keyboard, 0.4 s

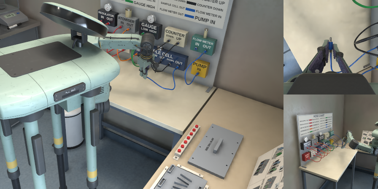R 81 841 1518, 2 94 34, 68 -26 69, 11. Base. Camera 984, 4 54 84, 100 -8 0

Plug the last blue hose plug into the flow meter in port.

> d60 r27 s12 i2 e16 l3 x11
